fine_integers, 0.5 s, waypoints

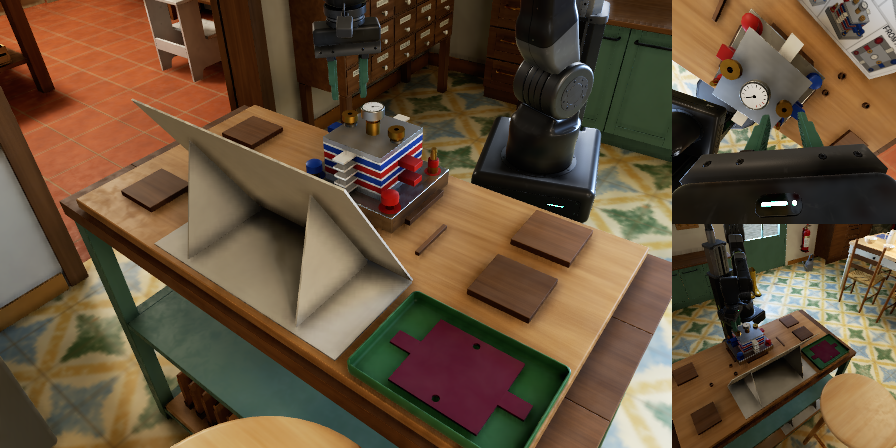R 378 -328 214, 0 0 -100, 45 -89 0, 39. Base. Camera 1228 34 645, -71 -34 -62, -39 92 -6
37812,-32805,21421,-30535,-7316,-6,3896,0,0,0

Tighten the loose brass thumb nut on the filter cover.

37806,-32873,17891,-21665,-22782,-12,3896,-11,-11,-1
